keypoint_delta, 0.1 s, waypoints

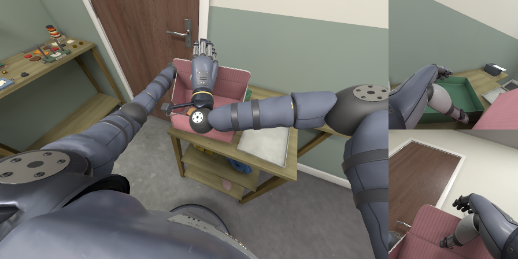R 9 251 462, -3 24 97, 8 -97 25, 85, tips 15 -3 124, 21 97 125, 4 97 125, -12 97 122, -27 94 107. L 112 447 612, 74 57 -34, -57 28 -77, 96, tips 15 12 123, 21 -106 124, 4 -106 125, -13 -107 121, -28 -101 104. Base. Camera 582, 0 82 58, 100 0 0

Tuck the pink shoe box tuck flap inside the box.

R499505501500498501500507500t500501500i500499500m500500500r500500500l499503499 L500501497501500500499501501t500500500i500499500m500501500r500500500l499497498 B500500500
